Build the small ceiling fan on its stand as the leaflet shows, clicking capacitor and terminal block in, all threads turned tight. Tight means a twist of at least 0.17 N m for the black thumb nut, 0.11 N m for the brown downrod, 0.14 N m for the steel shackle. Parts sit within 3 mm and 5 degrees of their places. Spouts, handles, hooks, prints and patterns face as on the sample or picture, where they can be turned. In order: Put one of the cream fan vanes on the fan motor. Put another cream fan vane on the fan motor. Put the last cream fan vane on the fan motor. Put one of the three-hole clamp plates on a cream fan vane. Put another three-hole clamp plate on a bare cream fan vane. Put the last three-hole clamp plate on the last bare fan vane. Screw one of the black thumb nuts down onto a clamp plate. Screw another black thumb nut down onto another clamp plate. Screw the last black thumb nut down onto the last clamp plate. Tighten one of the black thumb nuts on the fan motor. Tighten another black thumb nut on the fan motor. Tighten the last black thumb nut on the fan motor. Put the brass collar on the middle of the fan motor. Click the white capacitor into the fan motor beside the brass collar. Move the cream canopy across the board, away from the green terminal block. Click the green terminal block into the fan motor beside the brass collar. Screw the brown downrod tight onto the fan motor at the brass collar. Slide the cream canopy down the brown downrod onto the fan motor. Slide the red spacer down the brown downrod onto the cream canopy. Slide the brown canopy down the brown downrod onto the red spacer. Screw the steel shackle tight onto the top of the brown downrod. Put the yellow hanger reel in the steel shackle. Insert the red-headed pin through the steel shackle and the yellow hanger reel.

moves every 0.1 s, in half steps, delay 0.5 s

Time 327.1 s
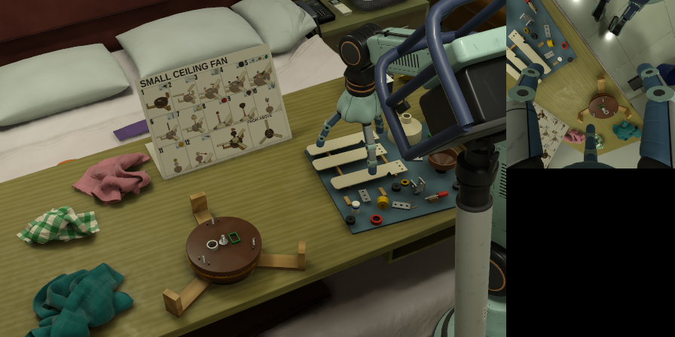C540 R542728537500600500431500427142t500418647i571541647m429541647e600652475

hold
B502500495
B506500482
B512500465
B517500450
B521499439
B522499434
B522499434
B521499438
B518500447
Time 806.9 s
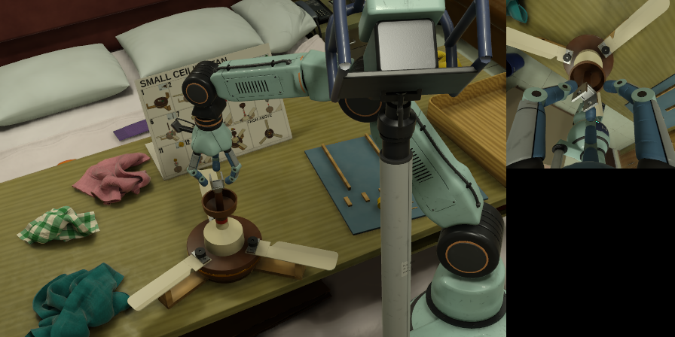C540 R463746539500600500583500555046t500469647i527515647m473516646e543672510

R612520539501528498500
R612524537500528500500
R611530536500530500500
R611538536501530498500
R604548536501528498500
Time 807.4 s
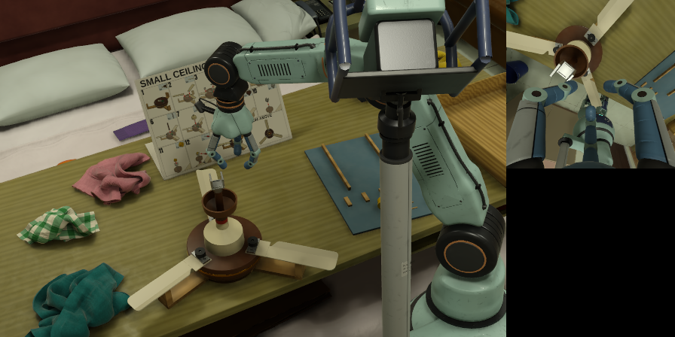C540 R481740546500600500592500539046t500469647i527515647m473516646e557663509

R601556534501528498500
R599562533501528498500
R593566531501528498500
R591574530501528498500
R588578529501528498500
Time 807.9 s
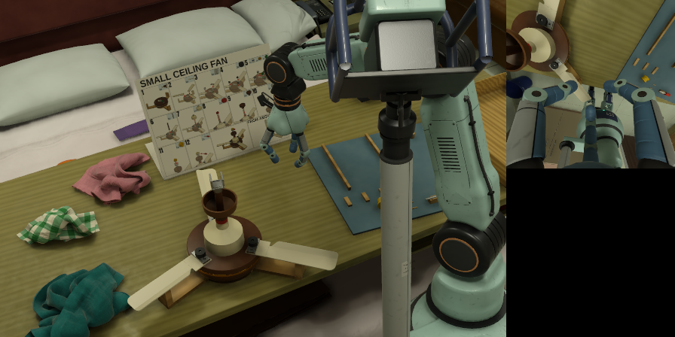C540 R510750556499600500599501513046t500469647i527515647m473516646e573657506

R584580527503528499500
R582584527503530499500
R581584528500530500500
R579584528500528500500
R576580524503528499500
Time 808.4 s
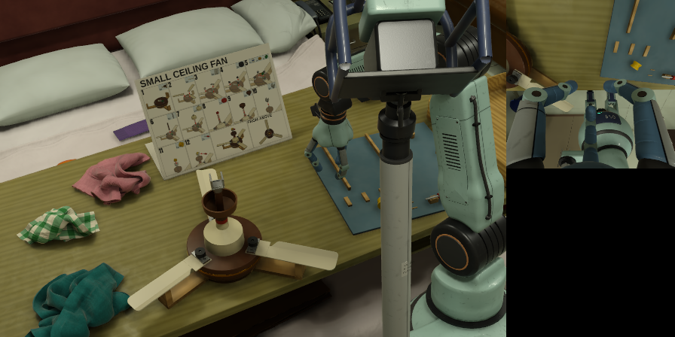C540 R536769565500600499599500486046t500469647i527515647m473516646e578657509

R569572521503528499500
R555560518501528498500
R540550514501526498500
R523540507503520499500
R510528502502510501500
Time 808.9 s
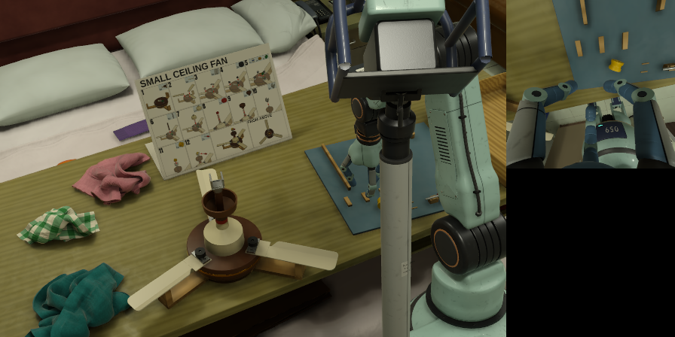C540 R557792572499600500591500459046t500469647i527515647m473516646e577662522

R502516501500504500500
hold
R499502502
hold
hold
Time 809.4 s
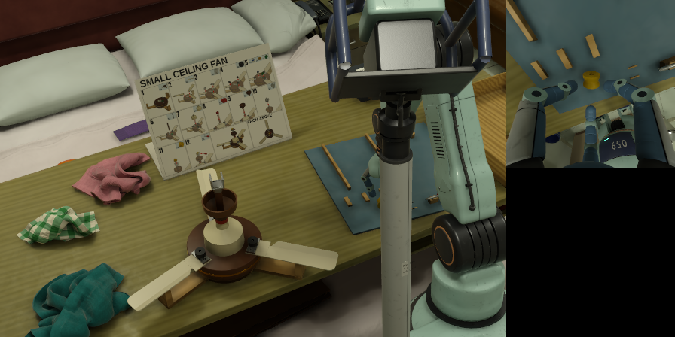C540 R567804575500600500581501442046t500469647i527515647m473516646e577668532

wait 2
R499508497t500502499i497498499m502499499
R499516497t500507498i492495497m507496498
R500520500502500501500t500502499i497498499m502498499
R500520500t500506499i493496498m507496498
R500516500t500497502i504502502m497501502
R500512500
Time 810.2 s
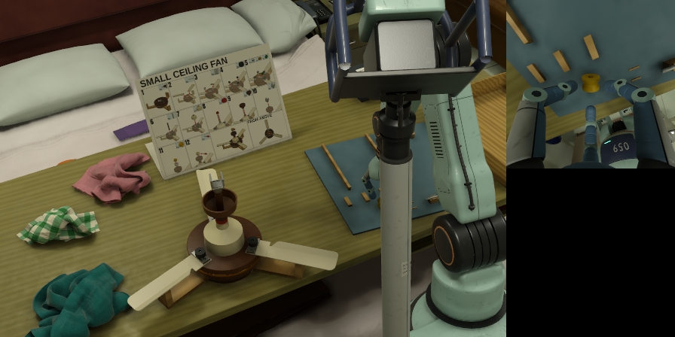C540 R567805575500600500581500441046t500469647i527515647m473516646e577668534

Rt500496501i505503502
Rt500499500
hold
hold
Rt500505500i495497500m505498500
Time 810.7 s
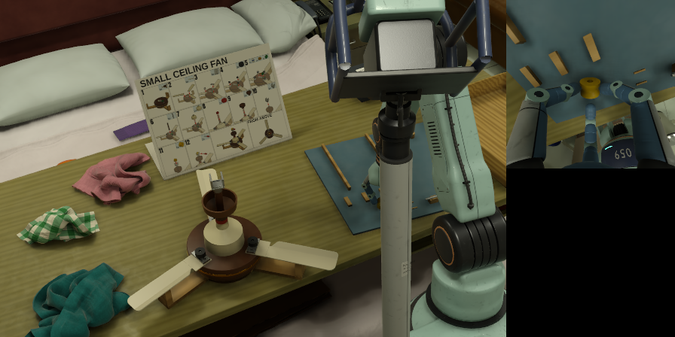C540 R567810575500600501581501441037t500473646i522513646m477513645e576671537

hold
Rt500505500m505497500
Rt500505500i495497500m505497500
Rt500502499i498499499m502499499
Rt500503498i495496497m504498498
hold
